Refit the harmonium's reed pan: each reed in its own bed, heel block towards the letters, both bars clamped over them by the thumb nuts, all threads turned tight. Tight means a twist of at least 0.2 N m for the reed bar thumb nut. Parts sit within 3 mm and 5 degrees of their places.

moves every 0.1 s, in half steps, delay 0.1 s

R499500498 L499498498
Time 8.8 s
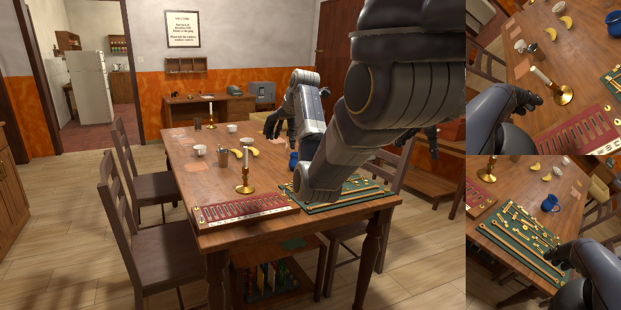C521 R642568437500600500464500593096t515488623i521606624m504606625r487607622l472604602e680578376 L548569467500600500536500407096t515512623i521394624m504394625r487393622l472396602e551566381

Lm500502500
R500498496 Li498500500m500519499r500511501l500502501
R500498496 Li496500500m500544485r500542494l502524507
Li495500500m501556462r502564467l506554496
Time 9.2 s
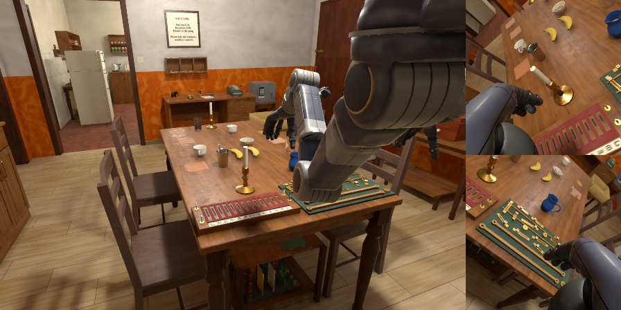C521 R642568437500600500464500593096t515488623i521606624m504606625r487607622l472604602e680578376 L548569467500600500536500407092t515512623i519394624m504415623r487408622l472401605e551566381

L500500496m502543456r503552448l507562468
Li498500500m502519468r502524454l504539454
Lr501504475l502512462
L499498498m501501494l500499485
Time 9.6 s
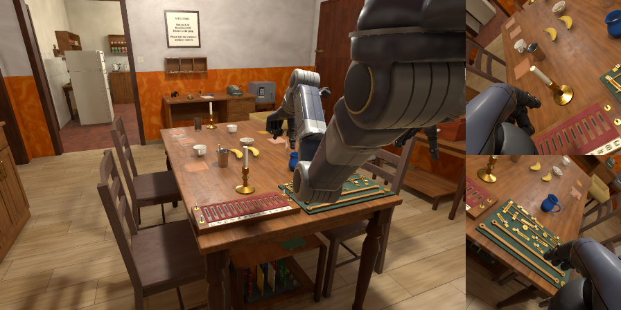C521 R642568437500600500464500593096t515488623i521606624m504606625r487607622l472604602e680578376 L548569467500600500536500407071t515512623i516395624m506456579r490460570l478461565e551566381

Lm500500495r500500498l501500495
Rm500498500 Lr500500498
Ri498500500m500481499r500489501l500498501
Ri496500500m500456485r500458494l502476507 Ll500500499
